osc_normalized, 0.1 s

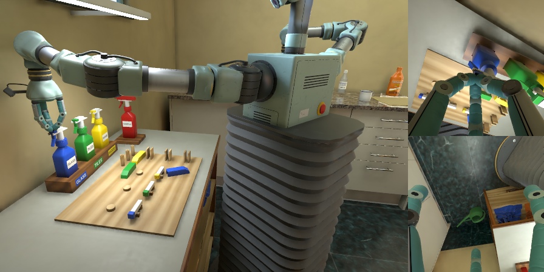R 305 -390 311, 0 0 -100, 0 100 0, 142, tips 0 -82 147, 71 41 147, -71 41 147. L 440 664 233, 1 0 -100, 99 17 1, 0, tips 0 7 146, 7 -4 148, -6 -4 146. Base. Camera -438 737 494, 73 -59 -36, -62 -78 2

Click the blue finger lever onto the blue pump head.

[0.000, 0.000, 0.000, 0.000, 0.000, 0.000, -1.00, 0.000, 0.000, 0.000, 0.000, 0.000, 0.000, 0.000, 0.000, 0.000, 0.001, -0.004, -0.004, 0.000, 0.000, 0.000, 1.00, 0.000, 0.000, 0.000, 0.000, 0.000, 0.000, 0.000, 0.000, 0.000, 0.000, 0.000, 0.000]
